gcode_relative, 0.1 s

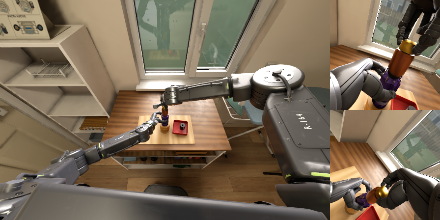R 537 42 266, 0 -1 -100, 94 35 -1, 27, tips 11 18 104, 20 57 105, 5 57 105, -8 34 48, -18 34 43. L 537 47 162, 41 -77 -50, -88 -47 0, 40, tips 13 -10 104, 20 -63 105, 5 -63 105, -9 -36 47, -18 -35 42. Base. Head 5 52. Camera 129 8 764, 61 5 -79, 8 -100 0

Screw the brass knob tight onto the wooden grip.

T1 G91 G1 X-0.1 Y-0.5 Z-0.3 A0.0 B0.1 C9.0 S33.5
T1 M100 (thumb) 0.4 -1.5 0.0
T1 M100 (index) -0.1 1.9 0.0
T1 M100 (middle) 0.0 2.7 0.0
T1 M100 (ring) 0.0 0.0 1.0
T1 M100 (little) 0.4 -0.5 1.5
T2 G91 G1 X0.0 Y0.0 Z0.0 A0.0 B0.0 C0.0 S25.6
